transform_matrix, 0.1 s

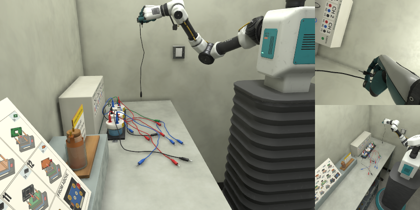R 536 -523 535, 56 -75 -34, 81 58 6, 0, tips 17 37 106, 18 57 108, 7 46 62, -10 44 56, -22 42 51. Base. Camera 599 842 512, -11 -94 -33, -99 12 0
matrix: -0.150 0.812 0.564 0.536 0.313 0.580 -0.752 -0.523 -0.938 0.064 -0.341 0.535; gripper: 0.000; thumb: 0.017 0.037 0.106; index: 0.018 0.057 0.108; middle: 0.007 0.046 0.062; ring: -0.010 0.044 0.056; little: -0.022 0.042 0.051
base: 0.000 0.000 0.000

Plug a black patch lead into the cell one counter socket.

matrix: -0.265 0.736 0.623 0.526 0.224 0.676 -0.702 -0.492 -0.938 -0.046 -0.343 0.534; thumb: 0.019 0.051 0.099; index: 0.021 0.044 0.100; middle: 0.007 0.045 0.062; ring: -0.010 0.043 0.055
